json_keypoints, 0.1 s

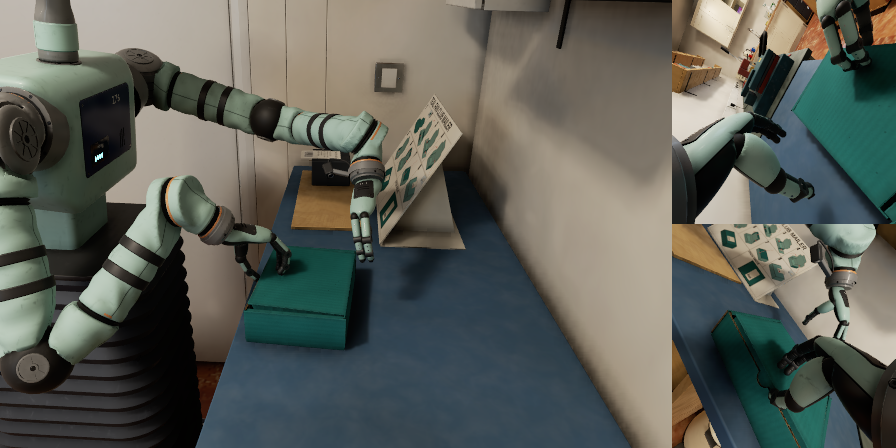R 392 -124 933, 20 7 -98, 91 35 22, 29, tips 9 22 103, 18 64 105, 3 64 105. L 567 -96 975, 20 -11 -97, 11 99 -9, 70, tips 13 2 104, 17 -80 105, 3 -81 105. Base. Camera 533 -883 1382, -2 91 -42, 100 4 2
{"right": {"points": [367.3, -133.4, 1050.0, 369.4, -133.1, 927.6, 414.1, -115.8, 938.2], "thumb": [9.2, 22.3, 102.8], "index": [17.9, 64.0, 105.3], "middle": [3.4, 63.9, 104.9]}, "left": {"points": [543.2, -82.6, 1091.6, 572.0, -51.7, 970.6, 561.8, -140.4, 978.8], "thumb": [13.2, 1.7, 104.0], "index": [17.5, -80.4, 105.0], "middle": [3.2, -80.7, 105.0]}, "base": [0.0, 0.0, 0.000]}

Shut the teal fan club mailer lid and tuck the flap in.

{"right": {"points": [370.7, -129.9, 1042.2, 364.9, -133.7, 918.9, 418.1, -113.1, 929.4], "thumb": [14.2, 11.3, 104.8], "index": [17.9, 63.5, 105.3], "middle": [3.5, 61.6, 104.7]}, "left": {"points": [545.1, -82.2, 1099.1, 573.6, -51.4, 978.1, 563.5, -140.1, 986.3], "index": [17.4, -80.4, 104.9], "middle": [3.2, -80.5, 105.0]}}
